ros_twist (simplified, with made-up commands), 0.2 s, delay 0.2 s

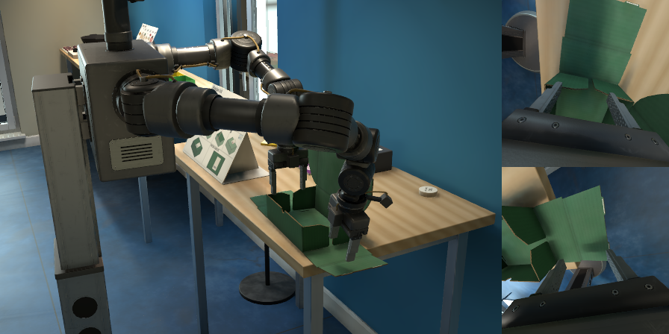R 493 -313 77, -2 26 -96, 4 -96 -26, 75. L 502 54 88, 0 -1 -100, 100 4 0, 84. Base. Camera -93 -1437 739, 29 89 -34, 95 -32 -3

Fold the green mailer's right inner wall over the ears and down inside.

right_twist: {linear: {x: -0.004, y: 0.056, z: -0.041}, angular: {x: -0.03, y: 0.00, z: 0.00}}
right_gripper: {position: 0.075}
left_twist: {linear: {x: 0.000, y: 0.000, z: 0.000}, angular: {x: 0.00, y: 0.00, z: 0.00}}
left_gripper: {position: 0.084}
cmd_vel: {linear: {x: 0.000, y: 0.000}, angular: {z: 0.00}}
